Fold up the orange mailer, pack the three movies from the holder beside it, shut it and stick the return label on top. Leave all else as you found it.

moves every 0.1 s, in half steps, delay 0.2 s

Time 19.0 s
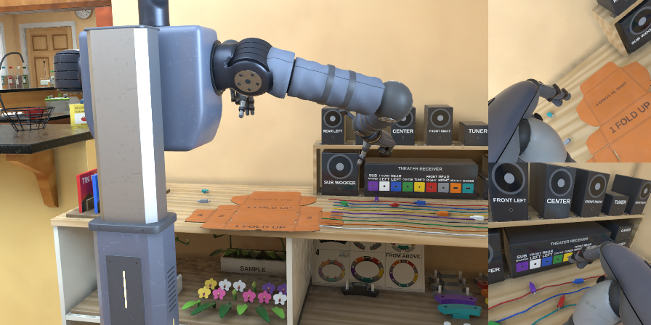C510 R601569667493582556584474548096t515488623i524605624m506606625r490540566l478539560e584517547 L499531673500600500476500403096t515512623i524395624m506394625r490460566l478461560e414499654

R466538549481538536500
R458532543478536536500
R445522538475532533500
R434516532476526530500
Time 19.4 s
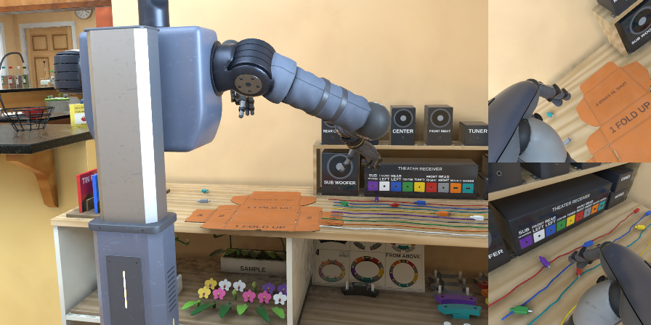C510 R592580678484586548596503526096t515488623i524605624m506606625r490540566l478539560e577530565 L499531673500600500476500403096t515512623i524395624m506394625r490460566l478461560e414500654

R432510526477520528500
R432506520477516526500
R435502515479512521500
R441498512482508519500
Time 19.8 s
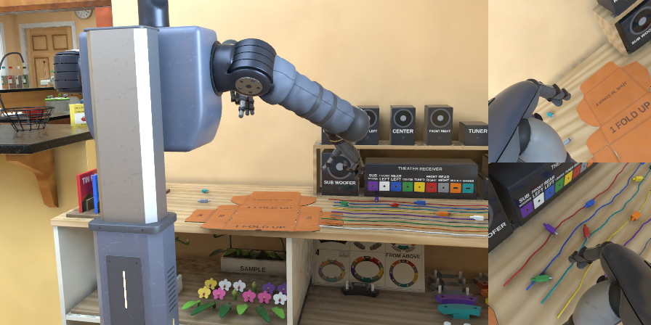C510 R578584685471589536596529506096t515488623i524605624m506606625r490540566l478539560e568533582 L499531673500600500476500403096t515512623i524395624m506394625r490460566l478461560e414500654

R451494509486506515500
R464494505488504511500
R477496502493502507500
hold
